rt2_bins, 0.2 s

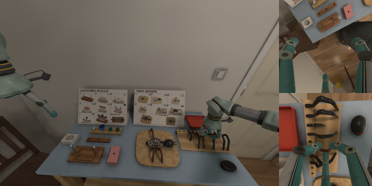R 510 -443 104, 2 -21 -98, -83 54 -13, 22, tips 0 -19 147, 17 10 146, -16 10 147. L 368 399 396, 0 0 -100, 0 -100 0, 142, tips 0 82 147, 71 -41 147, -71 -41 147. Base. Camera 116 1 630, 87 1 -50, 1 -100 0

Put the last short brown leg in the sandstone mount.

0 129 135 128 135 132 58 214 128 128 128 128 128 128 128 128 128 128 128 128 128 128 128 0 128 128 128 128 128 128 128 128 128 128 128 128
